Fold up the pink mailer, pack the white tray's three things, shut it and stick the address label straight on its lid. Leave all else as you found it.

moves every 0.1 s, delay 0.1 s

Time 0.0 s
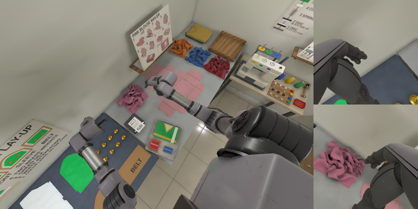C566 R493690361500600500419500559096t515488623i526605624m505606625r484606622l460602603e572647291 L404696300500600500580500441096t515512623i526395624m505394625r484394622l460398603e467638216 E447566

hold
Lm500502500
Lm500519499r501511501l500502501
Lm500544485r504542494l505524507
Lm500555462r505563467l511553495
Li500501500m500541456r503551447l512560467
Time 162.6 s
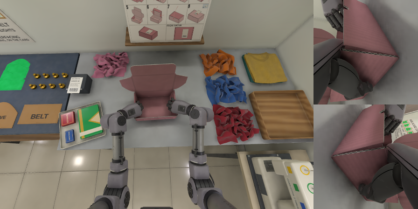C569 R528687319492580560401490501015t515540623i522569625m505570625r487570621l467568609e545652214 L468688314497581559402508484004t511466624i521449623m505446623r488444621l469440609e459652206 E500569

hold
hold
R500500501495501500500t503517493i499491498m500495498r500497500
R500500501489501500500t501505499i500497500m500499500r500499500l500499500
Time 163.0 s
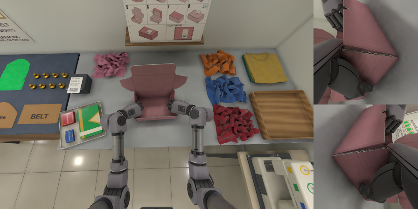C569 R528687319493580560400490501014t515540623i522569625m505570625r487570621l468568609e545652215 L468688314497581559402508484004t511467624i521450623m505446623r488444621l469440609e459652206 E500569

R500500502487500500500t500499500i500501500m500501500r500501500l500501500
R500500502487500500500
R500500502486500500500m500501500r500501500l500501500
R500500502486500500500
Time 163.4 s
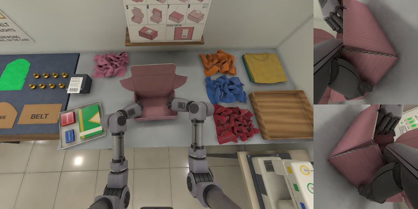C569 R528687319493589544400491502018t515537623i523571625m505571625r487571621l467570609e545651223 L468688314497581559402508484004t511467624i521450623m505446623r488444621l469440609e459652206 E500569

R500501503485500500500
R500502503484500499500
R500503503483500499500
R500503503484501499500t500502499m500499500
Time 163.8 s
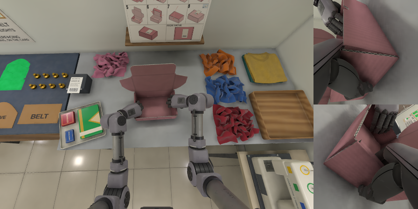C569 R528687320493597523400492504019t515537623i523571625m505572625r487572621l467571609e546648234 L468688314497581559402508484004t511467624i521449623m505446623r488444621l469440609e459652206 E500569

R500502501490501499500
Rl501497500
Rt501503499r500498500
R501502500t501495501m500501500r500499500l500499500
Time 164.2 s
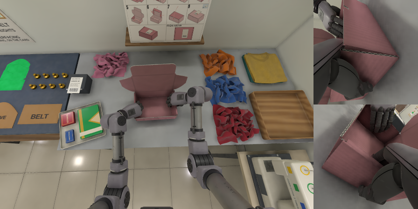C569 R528688320494599512400494505019t514537623i523570625m505572625r487572622l467571609e545647237 L468688314497581559402508484004t511467624i521450623m505446623r488444621l469440609e459652206 E500569

Rt501494501i500497500r500501500
hold
Rt500496501i500497501l500499500 Lt506472489m500503499r500505498
Rt501508498i500497500m500498500r500499500
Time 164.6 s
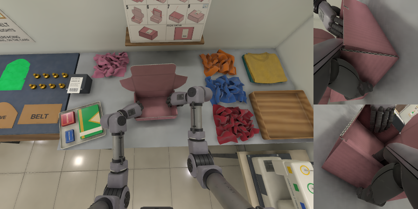C569 R528688320494599512400494505025t515531624i522569625m505572625r487573622l467572609e546646238 L468688314497581559402508484004t511467624i521449623m505446623r488444621l469440609e459652206 E500569

Rt502520494i499491498m500494499r500497500
Rt503528488i499486495m500492497r500496499l500498500
Rt502522490m500493498r500496499
Rt503523490i499485496m500492498r500495499
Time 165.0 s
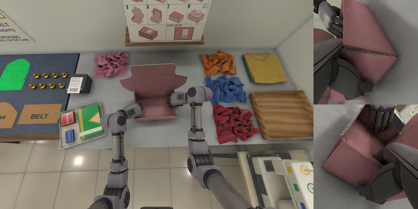C569 R528688320495599512400494505014t515539622i522567624m505569624r487571621l467572609e546647238 L468688314497581559402508484004t510467624i521450623m505446623r488445621l469440609e459652206 E500569

Rt503521491l500497500
Rl500497500
Rt503521490m500494498r500497500l500497500
hold
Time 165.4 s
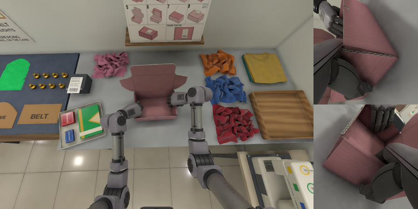C569 R528688320495599512400494505009t516541622i522564624m505566624r487569621l467570609e546647238 L468688314497581559402508484004t510467625i521450622m505446623r488445621l469440609e459652206 E500569

R500500500499500501500r500497500l500497500
R502499500499500502500m500495499r500497499l500497500 L498501499
R503499500500500502500t503521491r500497499l500497500
R504499500i499490497m500495499r500497499l500496500 L498501500
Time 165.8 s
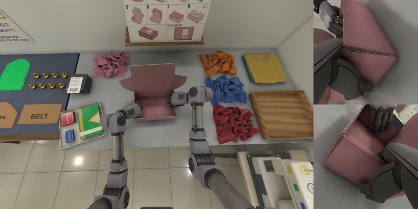C569 R529688320493599511400492505005t516544621i522562624m505565624r487567621l467570609e547647238 L468688314497581559402508484004t510467625i521450623m505446623r488445621l469440609e459652206 E500569

R504499500500500501500t502518492i499490497l500496499 L497501500
R505498501500501502500i499488496m500494498l500496499
Rt502518492m500493498l499496499
Rl499496500
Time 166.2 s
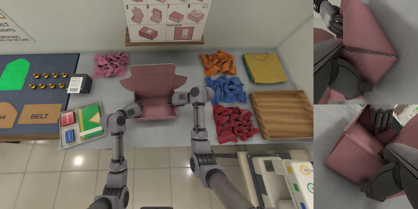C569 R529688320491599511401490504004t516545621i522563624m505565624r487568621l467570609e549647238 L468688314498581559402509484003t511466624i521449623m505446623r488444621l469440609e458652206 E500569

Rl499496500
Ri499487496r500496499l499496500 L496501499
R503500501502501500500l499496500
R501500500508501500500m500492497l499496500 L497501499
R499499498514502500500i499486495l499496500 L499501499
R497499496517502500500l499496500
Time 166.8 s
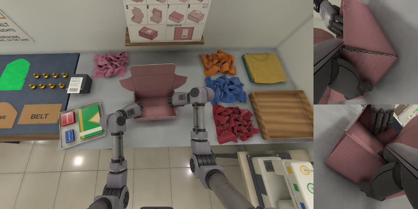C569 R529687320492598518400491503004t516545622i522563625m505565625r487568621l467570609e548648234 L468688314497581559402508484004t510466624i521449623m505446623r488444621l469440609e459652206 E500569

R495500496518502500500l499496500 L500502500
R495500496519502500500t503519491i499488496m500493498l499496500
R497500496520501500500t503521490l499496500 L501501500
R497501497520501501500i499490497m500495498r500498500l499496499
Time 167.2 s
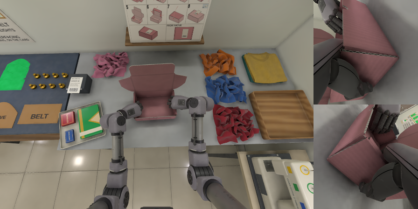C569 R528687319493590542400491503004t515543622i522561624m505563625r488566621l467568609e545651221 L468688314497581559402508484004t510467625i521450622m505447623r489445621l469440609e459652206 E500569

R497501497518501501500l499496499
R498500498512500501500t504523489i499491497l498497499
Rr500498500l498498500
Rt503524488l498498500
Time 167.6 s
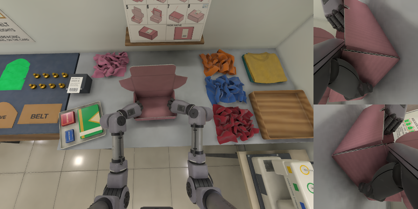C569 R528687319493581559400491501005t516542623i522560624m505563624r488565621l468567609e544652214 L468688314497581559402508484004t510467625i521450622m505447623r489445621l469440609e459652206 E500569

Rt503524488l498498500
R497500500503500501500t503521490i500493498m500497499r500498499l498498500 Lt508471489r500503499
R497503499504501500500t502517492i500496498m500498499l498498500
R497506498504501500500t502514494i500497499m500499499r500499500l497499500
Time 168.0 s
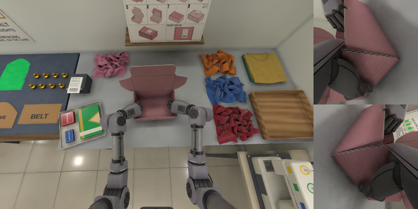C569 R528687319494580559400491502005t516541623i522560624m505563624r488565621l468567609e543652214 L468688314497580559402508484004t510467625i521451622m505447623r489445621l469440609e459652206 E500569

R498508497t501512495i500499499m500500499l497499500
R498510496t501510496m500501500r499500500l497499500
R499512494503499501500t501509496i501500500r500499500l497499500
R499514493t500509496i500497499m500499500
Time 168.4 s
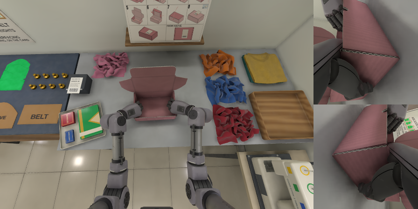C569 R528688319494580560400491503007t516540623i522561624m505564624r488565621l468567609e543652213 L468688314497581559402508484004t511467625i521450622m505447623r489445621l469440609e459652206 E500569

R500515492t500509497i500498500
R501516491504498501500
R501518491t501508498r500499500
R501520490 L500501497
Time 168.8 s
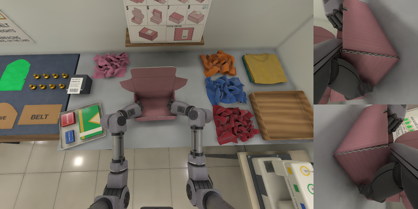C569 R528688319494580559401490503007t515540623i522560624m505563624r488565622l468567609e544653212 L468688315497581559402508484004t511467625i521450622m505447623r489445621l469440609e459652205 E500569

R501521489
Rr500498500
R501522489
hold
R501522489r500498499
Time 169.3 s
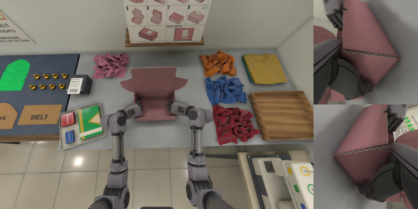C569 R528688318495581558401490504007t514540623i522560624m505563624r488564622l468567609e543653212 L468688315497581559402508484004t511467625i521450622m505447623r489445621l469440609e459652205 E500569

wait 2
R501518491t501504499i500499500r500499500 L500501496t503485496i499509496m500501500r500502499
R501515492t501500500i500499500r500500501 L500501497t500501500i500501500m500501500r500501500
R501511494t500499500i500501500m500501500r500501500l500501500 L500500498i500499500m500499500r500499500l500499500
R501508496
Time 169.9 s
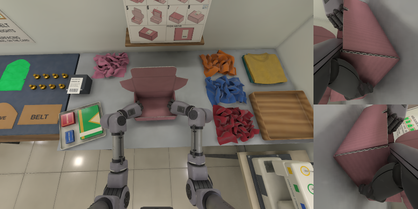C569 R528688318494581558401490504008t514538624i522560625m505563624r488565622l468567609e544652213 L468688315497581559402508484007t510469625i521449623m505446623r488444621l469440609e459652206 E500569

R501504497t500499500i500502500m500502500r500502500l500502500 L500499498t501500500i500499500m500498500r500499500l500498500
R501501498i500502500m500502500r500502500l500502500 L501499499t500501500r500499500l500498500
R501499499t500495500i500505500m500505500r500505500l499505500 L501497500t501505499i500495500m500495500r500495500l499495500
R501497500t501485500i501509501m500509501r499507500l498508500 L500495500500501499500t502506499i501487501m500490501r499491500l498492500
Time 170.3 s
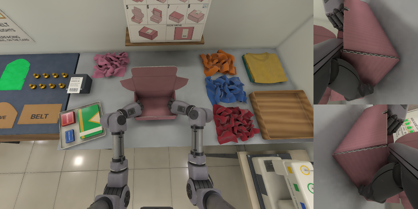C569 R528687319493579560400490502013t514536624i522563624m505566624r487567622l467570609e544652213 L468687315497581559402508484010t511471625i521447623m505444623r488442621l469437609e459652207 E500569

R500495500r500505500l499506500 L500494500t503507500i502482502m500487502r499491500l498490501
R500494500m500504501r500502500l500502500 L500494500t503505500m500489501r499490500l498492501
Ri500501500r500499500 Li501493501m500494501l499496500
R500499500500500500500t500499501m500498500l500498500 L500499500
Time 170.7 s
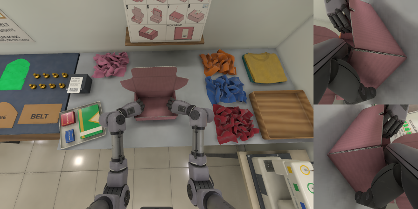C569 R528685319493578562401490501034t515523624i523571625m505573625r487572622l466575609e545653213 L469685315498581559402509485033t514477624i523429625m505430625r487430621l466427610e459652207 E500569

Rl501498500 Lt501500500l500501500
Rl501497500
hold
hold
L501501500
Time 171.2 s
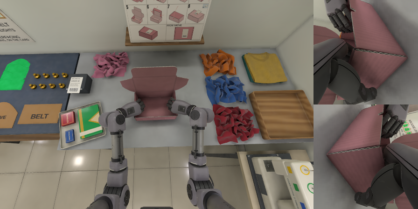C569 R528685319493578562401490501033t515522625i523570625m505571625r487571622l467572609e544652213 L469685315498581559402509485033t515478624i523429625m505429625r487429621l467428610e459652207 E500569

L502501501
hold
hold
hold
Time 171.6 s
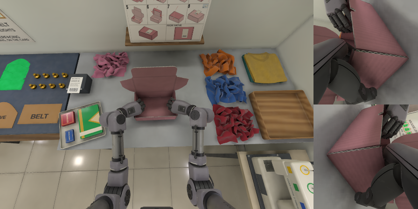C569 R528685319493578562401490501033t515522625i523570625m505571625r487571622l467572609e544652213 L469685315498581559402509485033t515478624i523429625m505429625r487429621l467428610e459652208 E500569

R502491499492498500500t500498500i500503500m500502500r500502500l500502500 L498491500493503499500t500503500i500497500m500497500r500497500l500498500
R504481498485496500500t500494500i501506500m500505500r499506500l499505500 L496481500486505497500t500506500i501494500m500493500r499494500l499494500
R504475501482496500500t500494500i501507500m500506500r499507500l499506500 L494475502483506497500t500506500i501494500r499494500
R504476501481496500500 L494476501483506497500
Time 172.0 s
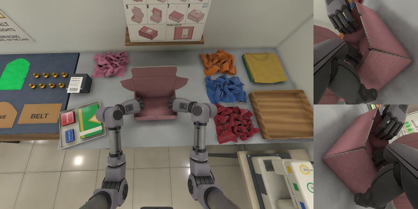C569 R529679318490588547401490499043t515518625i523576625m505576625r487576622l466576609e546652221 L468679315504589545401509489043t515482624i523424625m505424625r487424621l466423610e455652216 E500569

R504477499481496500500i500502500 L494478499483506497500
R504478499481496501500 L494479499483506497500
R505479500480495501500 L493479500482507497500
R507483500481496500500 L492483500482506498500
